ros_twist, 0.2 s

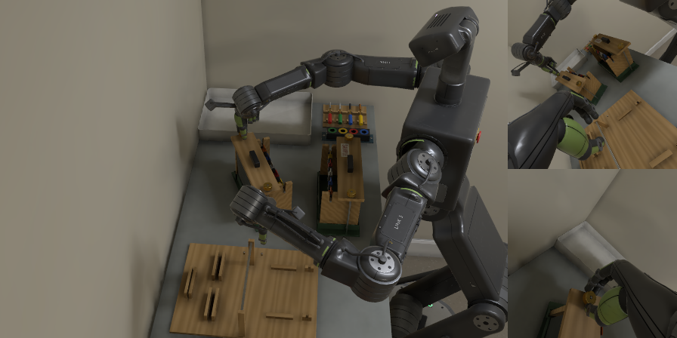R 591 -5 173, 0 0 -100, 43 -90 0, 16, tips 10 31 124, 24 61 125, 6 63 125, -10 43 56, -22 42 51. L 340 408 244, 0 1 -100, -20 98 1, 31, tips 15 -24 124, 23 -70 125, 6 -69 125, -10 -40 66, -21 -39 59. Base. Camera -61 1376 1390, 30 -68 -67, -92 -40 -1

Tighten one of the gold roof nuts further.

right_twist: {linear: {x: -0.001, y: -0.005, z: -0.004}, angular: {x: 0.01, y: -0.02, z: -0.01}}
right_gripper: {position: 0.001}
right_thumb: {thumb_x: 0.007, thumb_y: 0.024, thumb_z: -0.014}
right_index: {index_x: -0.002, index_y: -0.016, index_z: -0.007}
right_middle: {middle_x: 0.002, middle_y: -0.013, middle_z: -0.007}
right_ring: {ring_x: 0.000, ring_y: 0.000, ring_z: 0.000}
right_little: {little_x: 0.000, little_y: 0.000, little_z: 0.000}
left_twist: {linear: {x: 0.000, y: 0.000, z: 0.000}, angular: {x: 0.00, y: 0.00, z: 0.00}}
left_gripper: {position: 0.031}
left_thumb: {thumb_x: 0.000, thumb_y: 0.000, thumb_z: 0.000}
left_index: {index_x: 0.000, index_y: 0.000, index_z: 0.000}
left_middle: {middle_x: 0.000, middle_y: 0.000, middle_z: 0.000}
left_ring: {ring_x: 0.000, ring_y: 0.000, ring_z: 0.000}
left_little: {little_x: 0.000, little_y: 0.000, little_z: 0.000}
cmd_vel: {linear: {x: 0.000, y: 0.000}, angular: {z: 0.00}}
